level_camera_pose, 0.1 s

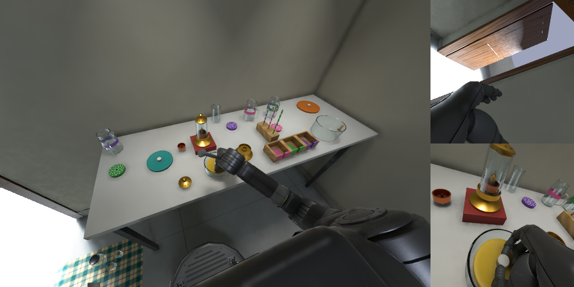R 12 572 395, -24 97 5, 15 -1 99, 8, tips 17 30 107, 18 62 109, 6 45 62, -10 43 56, -22 42 51. L -584 167 -57, -11 -18 98, 97 -24 6, 96, tips 15 12 123, 21 -106 124, 4 -106 125, -13 -107 122, -28 -104 102. Base. Head -20 46. Camera 614, 1 73 68, 100 -1 0
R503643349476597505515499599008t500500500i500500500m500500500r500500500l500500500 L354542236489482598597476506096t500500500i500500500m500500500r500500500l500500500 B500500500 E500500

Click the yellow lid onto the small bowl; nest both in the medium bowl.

R503643349476597505515499599000t501515492i503484490m500499501
